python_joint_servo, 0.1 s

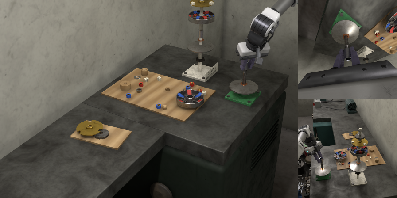R joints 76 113 -75 143 -84 95 -52, 565 -74 1001, 21 -36 -91, 86 50 0, 20. Torso joints 620. Base. Camera 464 1569 1856, 25 -82 -52, -96 -27 -3
arm.servo_j([1.335, 1.980, -1.316, 2.490, -1.465, 1.656, -0.914])
arm.gripper.move(0.020)
torso.move(0.620)
base.move(0.000, 0.000, 0.000)

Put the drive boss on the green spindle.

arm.servo_j([1.333, 1.978, -1.323, 2.493, -1.472, 1.653, -0.911])
arm.gripper.move(0.015)
